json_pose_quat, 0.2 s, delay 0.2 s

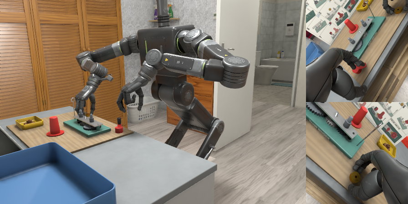R 449 -119 25, 0 0 -100, 98 17 0, 36, tips 15 22 124, 23 72 125, 7 72 125, -10 41 66, -22 40 59. L 397 172 93, 1 0 -100, -88 47 -1, 48, tips 15 -15 124, 24 -78 125, 7 -78 125, -10 -40 66, -22 -40 59. Base. Camera 996 966 361, -65 -72 -24, -74 68 -3
{"right": {"position": [0.449, -0.119, 0.025], "rotation": [0.001, 0.643, 0.766, 0.000], "gripper": 0.036, "thumb": [0.015, 0.022, 0.124], "index": [0.023, 0.072, 0.125], "middle": [0.007, 0.072, 0.125], "ring": [-0.010, 0.041, 0.066], "little": [-0.022, 0.040, 0.059]}, "left": {"position": [0.397, 0.172, 0.093], "rotation": [0.002, -0.515, 0.857, -0.002], "gripper": 0.048, "thumb": [0.015, -0.015, 0.124], "index": [0.024, -0.078, 0.125], "middle": [0.007, -0.078, 0.125], "ring": [-0.010, -0.040, 0.066], "little": [-0.022, -0.040, 0.059]}, "base": [0.000, 0.000, 0.000]}

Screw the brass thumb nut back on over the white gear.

{"right": {"position": [0.450, -0.119, 0.024], "rotation": [0.000, 0.643, 0.766, 0.001], "gripper": 0.033, "thumb": [0.015, 0.024, 0.124], "index": [0.023, 0.070, 0.125], "middle": [0.007, 0.070, 0.125], "ring": [-0.010, 0.040, 0.065], "little": [-0.021, 0.040, 0.058]}, "left": {"position": [0.396, 0.171, 0.093], "rotation": [0.002, -0.515, 0.857, 0.000], "gripper": 0.049, "thumb": [0.015, -0.014, 0.124], "little": [-0.021, -0.040, 0.058]}}
